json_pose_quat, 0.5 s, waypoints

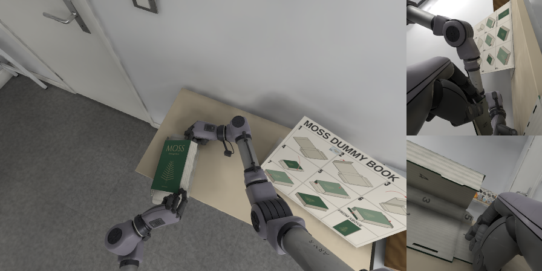R 501 16 7, -1 64 -77, 38 71 59, 0, tips 21 44 80, 21 51 126, 5 44 74, -11 40 66, -27 38 60. L 288 56 96, 79 -52 -34, 33 81 -48, 0, tips 15 -39 124, 21 -53 126, 5 -49 123, -12 -43 55, -28 -40 51. Base. Head -8 69. Camera 216 -8 792, 36 -5 -93, -14 -99 0
{"right": {"position": [0.501, 0.016, 0.007], "rotation": [0.069, -0.178, -0.923, -0.334], "gripper": 0.000, "thumb": [0.021, 0.044, 0.080], "index": [0.021, 0.051, 0.126], "middle": [0.005, 0.044, 0.074], "ring": [-0.011, 0.040, 0.066], "little": [-0.027, 0.038, 0.060]}, "left": {"position": [0.288, 0.056, 0.096], "rotation": [0.488, 0.019, 0.818, -0.306], "gripper": 0.000, "thumb": [0.015, -0.039, 0.124], "index": [0.021, -0.053, 0.126], "middle": [0.005, -0.049, 0.123], "ring": [-0.012, -0.043, 0.055], "little": [-0.028, -0.040, 0.051]}, "base": [0.000, 0.000, 0.000], "head": [-0.139, 1.200]}

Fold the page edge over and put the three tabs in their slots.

{"right": {"position": [0.500, 0.015, -0.001], "rotation": [0.066, -0.181, -0.925, -0.328], "index": [0.021, 0.048, 0.124]}, "left": {"position": [0.281, 0.044, 0.067], "rotation": [0.531, 0.124, 0.824, -0.157], "thumb": [0.016, -0.056, 0.117], "index": [0.020, -0.040, 0.120], "middle": [0.005, -0.046, 0.122], "little": [-0.028, -0.041, 0.050]}}
